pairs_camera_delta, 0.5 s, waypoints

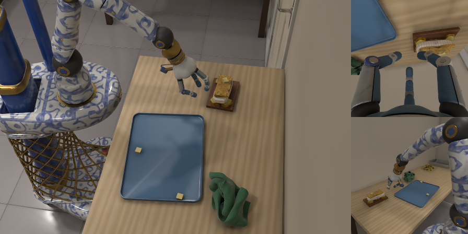R 87 -104 1586, 52 63 58, 69 -71 15, 40, tips 0 -28 146, 24 14 147, -24 14 147. Base. Camera 1274, -3 -64 -77

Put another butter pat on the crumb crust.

position x=-145 y=+115 z=-71 rotation rx=-6.8 ry=-1.2 rz=+6.8 thumb thumb_x=+0 thumb_y=+0 thumb_z=+1 index index_x=+0 index_y=+0 index_z=+0 middle middle_x=+0 middle_y=+0 middle_z=+0 | base forward=+0 left=+0 turn_left=+0.0
